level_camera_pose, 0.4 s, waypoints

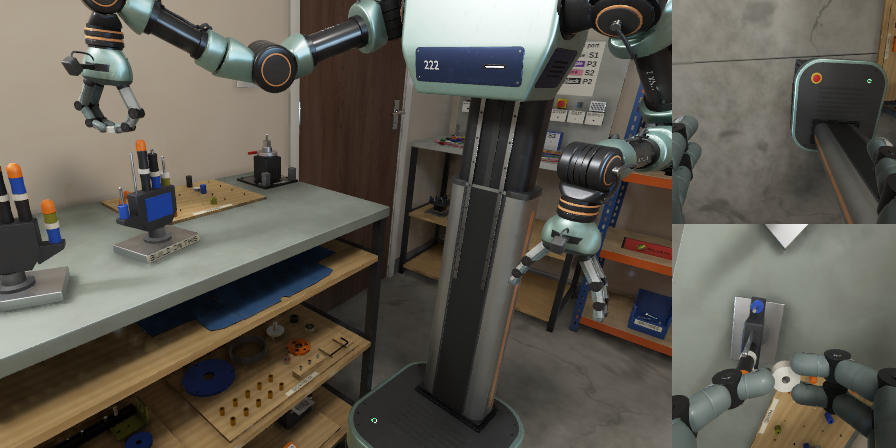R -416 130 779, -8 100 2, -97 -9 25, 10, tips 0 -15 129, 12 12 131, -12 12 130. L 412 364 642, 0 100 0, -69 0 72, 126, tips 0 75 145, 12 -74 147, -12 -74 147. Base. Camera 1226, 1 36 93, 100 -4 0
R396533445492600502403491525010t500500500i500500500m500500500 L603591411500600500431500572126t500500500i500500500m500500500 B500500500

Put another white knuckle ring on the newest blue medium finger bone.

R401534435491600502404491526000t500507497i500494497m500494497 B501501500
